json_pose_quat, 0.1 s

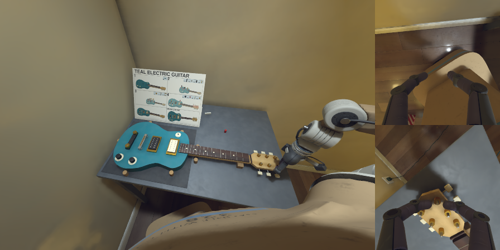R 169 -481 811, 0 -1 -100, -34 94 -1, 19, tips 0 -18 130, 0 17 130. L 50 330 431, 0 0 -100, 84 -54 0, 40, tips 0 28 146, 0 -28 147. Base. Head -20 49. Camera 93 -28 1347, 62 -23 -75, -34 -94 0
{"right": {"position": [0.169, -0.481, 0.811], "rotation": [0.001, 0.172, -0.985, 0.003], "gripper": 0.019, "thumb": [0.000, -0.018, 0.130], "index": [0.000, 0.017, 0.130]}, "left": {"position": [0.050, 0.330, 0.431], "rotation": [0.001, 0.878, 0.479, 0.000], "gripper": 0.040, "thumb": [0.000, 0.028, 0.146], "index": [0.000, -0.028, 0.147]}, "base": [0.000, 0.000, 0.000], "head": [-0.351, 0.849]}

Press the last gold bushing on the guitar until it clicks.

{"right": {"position": [0.168, -0.482, 0.802], "gripper": 0.020, "index": [0.000, 0.018, 0.131]}, "left": {"index": [0.000, -0.028, 0.146]}}
